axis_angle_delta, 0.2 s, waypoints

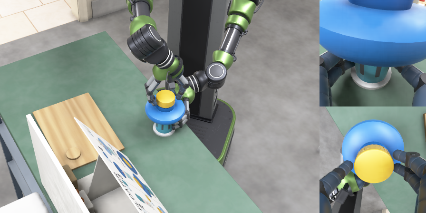R 615 85 1043, 1 -1 -100, 52 -85 1, 61, tips 0 -40 146, 12 39 147, -12 39 147. L 607 84 934, 96 -17 -23, -17 -99 0, 49, tips 0 34 145, 12 -32 146, -12 -32 146. Base. Camera 1685 398 2145, -67 -21 -72, -32 95 3

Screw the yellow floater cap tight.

right position: -0.1 0.2 0.1; rotation: 0.02 0.03 1.00 23.5; gripper: 6.1; thumb: 0.0 0.1 0.0; index: 0.0 0.1 0.0; middle: 0.0 0.1 0.0
left position: 0.0 0.1 -0.6; rotation: 0.08 0.98 0.20 0.6; gripper: 3.5; thumb: 0.0 -2.2 -0.5; index: 0.0 1.7 -0.4; middle: 0.0 1.8 -0.4
base: 0.0 0.1 0.0
